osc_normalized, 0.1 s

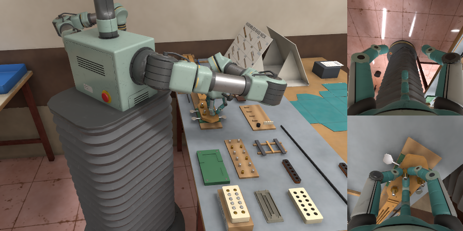R 393 -209 52, 1 1 -100, -68 73 0, 13, tips 0 -14 145, 14 6 145, -11 9 145. L 380 372 188, 0 -1 -100, 98 -18 0, 80, tips 0 48 147, 42 -24 146, -41 -24 146. Base. Camera -516 -736 709, 64 54 -55, 64 -77 -2

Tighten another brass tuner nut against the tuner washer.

[0.000, 0.000, 0.000, 0.000, 0.000, -0.082, 0.84, 0.000, 0.000, 0.000, 0.000, 0.000, 0.000, 0.000, 0.000, 0.000, 0.000, 0.000, 0.000, 0.000, 0.000, 0.000, -0.13, 0.000, 0.000, 0.000, 0.000, 0.000, 0.000, 0.000, 0.000, 0.000, 0.000, 0.000, 0.000]
